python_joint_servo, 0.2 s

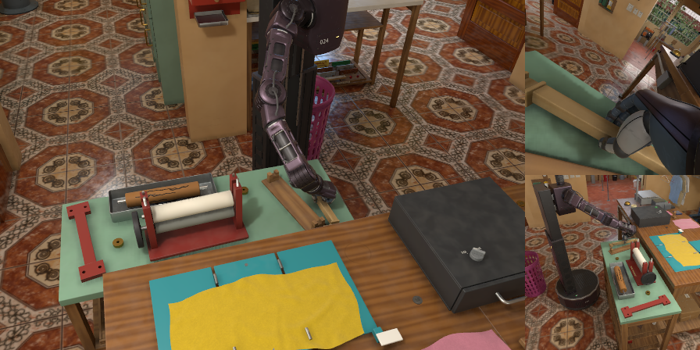R joints 51 46 -77 43 126 -67 -91, 464 -302 23, -20 7 -98, 33 94 1, 17, tips 12 22 104, 20 51 105, 5 51 105, -8 33 50, -18 33 45. Torso joints 743. Base. Camera 1203 -1117 1080, -59 46 -66, 59 80 2
arm.servo_j([0.886, 0.804, -1.347, 0.756, 2.203, -1.163, -1.583])
arm.gripper.move(0.017)
arm.move_thumb(0.012, 0.022, 0.104)
arm.move_index(0.020, 0.051, 0.105)
arm.move_middle(0.005, 0.051, 0.105)
arm.move_ring(-0.008, 0.033, 0.050)
arm.move_little(-0.018, 0.033, 0.045)
torso.move(0.743)
base.move(0.000, 0.000, 0.000)

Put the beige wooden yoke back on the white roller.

arm.servo_j([0.887, 0.806, -1.347, 0.760, 2.202, -1.162, -1.580])
arm.gripper.move(0.002)
arm.move_thumb(0.015, 0.048, 0.095)
arm.move_index(0.018, 0.037, 0.100)
arm.move_middle(0.005, 0.040, 0.099)
arm.move_ring(-0.008, 0.034, 0.048)
arm.move_little(-0.018, 0.034, 0.043)
